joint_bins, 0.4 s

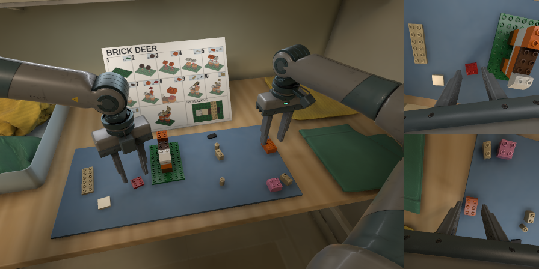R joints 88 59 -89 88 88 -89 19, 633 -454 59, 0 0 -100, -18 98 0, 48. L joints 100 11 -106 101 -83 74 113, 541 -33 53, 0 0 -100, 42 -91 0, 48. Torso joints 582. Camera 94 -183 585, 74 -7 -67, -10 -100 -1

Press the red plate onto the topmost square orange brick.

128 128 128 127 128 128 128 95 121 127 123 127 120 123 130 95 128
